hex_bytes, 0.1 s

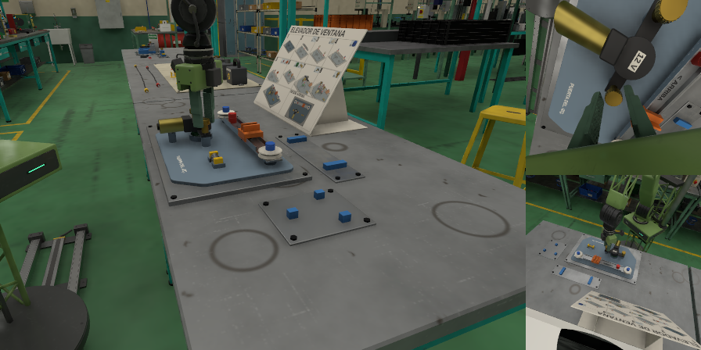R -137 232 778, 0 100 0, 44 0 90, 35. Base. Camera 301, 0 42 91, 100 1 0

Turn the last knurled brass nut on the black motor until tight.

800800800800800693FFF800800800
